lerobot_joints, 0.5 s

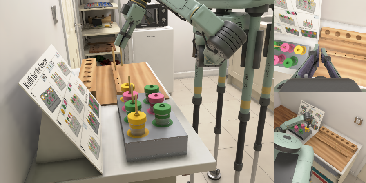R joints -46 108 46 114 78 102 127, 637 -128 1107, 46 -20 -87, -39 -92 0, 4. Torso joints 577. Base. Camera 1230 656 1296, -60 -71 -37, -75 66 -4
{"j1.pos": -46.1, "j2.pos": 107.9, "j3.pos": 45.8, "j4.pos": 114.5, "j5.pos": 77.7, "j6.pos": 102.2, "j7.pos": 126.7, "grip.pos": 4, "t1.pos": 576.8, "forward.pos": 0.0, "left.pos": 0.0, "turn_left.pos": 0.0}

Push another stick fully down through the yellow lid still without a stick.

{"j1.pos": -55.0, "j2.pos": 105.7, "j3.pos": 46.1, "j4.pos": 105.4, "j5.pos": 78.6, "j6.pos": 101.7, "j7.pos": 144.3, "grip.pos": 0, "t1.pos": 576.4, "forward.pos": 0.0, "left.pos": -0.1, "turn_left.pos": 0.0}
